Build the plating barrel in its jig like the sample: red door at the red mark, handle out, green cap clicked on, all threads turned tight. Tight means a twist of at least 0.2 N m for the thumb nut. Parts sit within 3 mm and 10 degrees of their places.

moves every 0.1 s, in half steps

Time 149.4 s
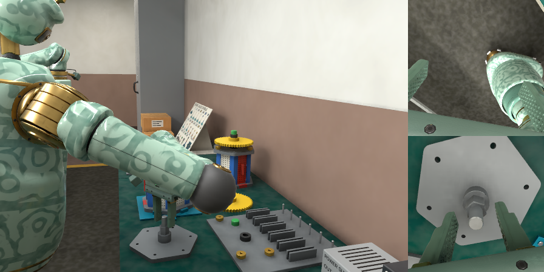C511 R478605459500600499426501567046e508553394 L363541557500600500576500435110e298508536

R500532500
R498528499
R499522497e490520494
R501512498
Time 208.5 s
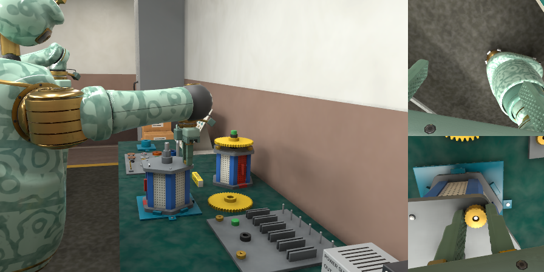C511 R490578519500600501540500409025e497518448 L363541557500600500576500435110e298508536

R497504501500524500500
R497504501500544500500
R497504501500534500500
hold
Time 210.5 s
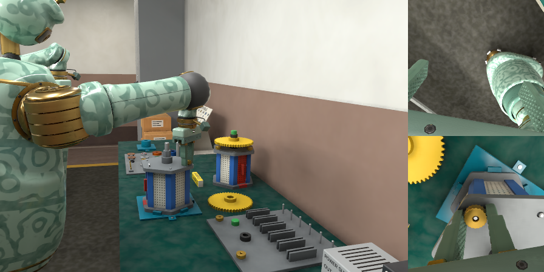C511 R490578519500600500449500414025e495511449 L363542557500600500576500435110e298508536

R499500497500498500511
hold
hold
R500500500
R500496500
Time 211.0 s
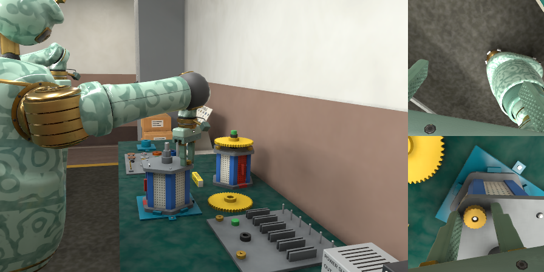C511 R490578519500600500450500414036e495511449 L363541557500600500576500435110e298508536

R498478499
R500458493501492498504
R513460468500464500500
R527472444500432500500
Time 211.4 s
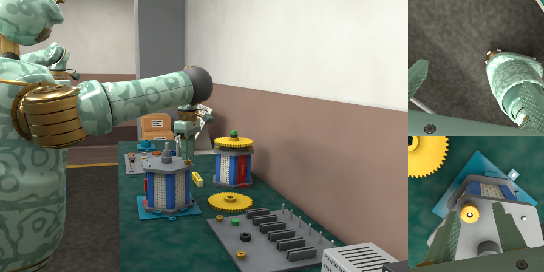C511 R492571515501600501467501406040e497508445 L363542557500600500576500435110e298508536

R539492425500408500500
R544510414499396502500
R546526411497390501500
R545536408498390499500
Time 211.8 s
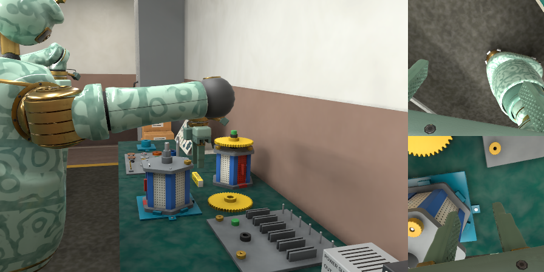C511 R501574496501600501544501410040e509513427 L363542557500600500576500435110e298508536

R545542408497390501500
R547546409497390501500
R546548411498390499500
R544546410500390500500
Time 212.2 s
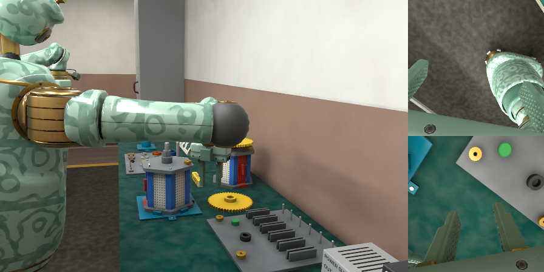C511 R511585476500600501596500472040e515524407 L363542557500600500576500435110e298508536

R544544410499390502500
R545546412498392499500
R545546412498392499500
R543544411498390499500
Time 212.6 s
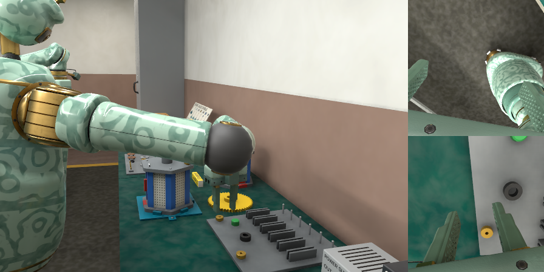C511 R521595456500600500585500552040e514532388 L363541557500600500576500435110e298508536

R543544411500390500500
R544546414500396500500
R535544432500418500500
R523538455501442498500
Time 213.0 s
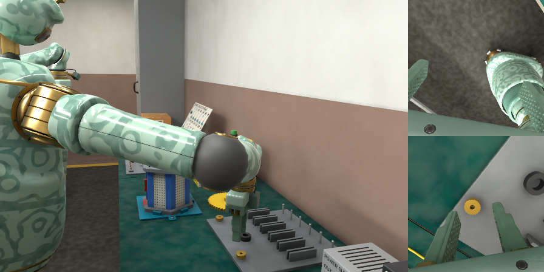C511 R529604440500600500532500595040e511534374 L363541557500600500576500435110e298508536

R509524477501470498500
hold
hold
R500498500
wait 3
R500500500
hold
hold
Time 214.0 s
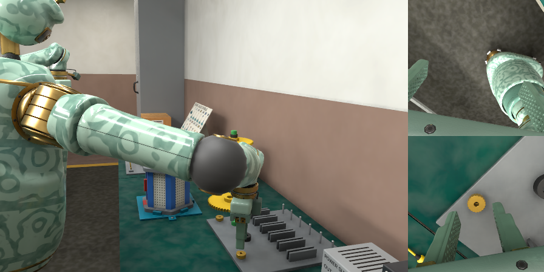C511 R530606438500600500525500597040e510534372 L363541557500600500576500435110e298508536

hold
R499510502498498499500
R499522502
R500532500
